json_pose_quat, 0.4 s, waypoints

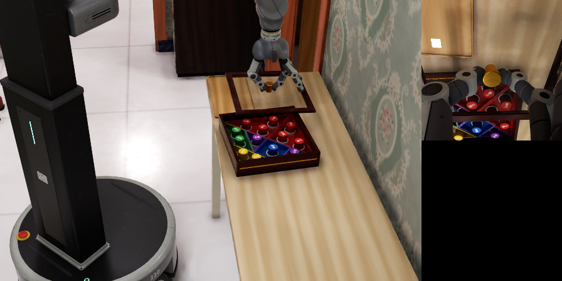R 472 -419 797, 3 -2 -100, 70 -71 3, 14, tips 0 -21 175, 30 105 172, 0 17 178, -30 98 175. Base. Camera -956 -1279 1814, 63 49 -60, 61 -79 0
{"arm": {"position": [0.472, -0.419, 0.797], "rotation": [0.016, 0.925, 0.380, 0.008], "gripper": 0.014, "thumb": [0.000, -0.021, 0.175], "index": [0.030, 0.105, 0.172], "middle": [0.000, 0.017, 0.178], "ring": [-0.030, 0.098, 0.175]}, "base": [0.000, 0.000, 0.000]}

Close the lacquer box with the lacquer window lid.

{"arm": {"position": [0.358, -0.481, 0.798], "rotation": [0.017, 0.914, 0.404, 0.020], "gripper": 0.000, "thumb": [0.000, -0.003, 0.167], "index": [0.030, 0.108, 0.170], "middle": [0.000, -0.014, 0.162]}}
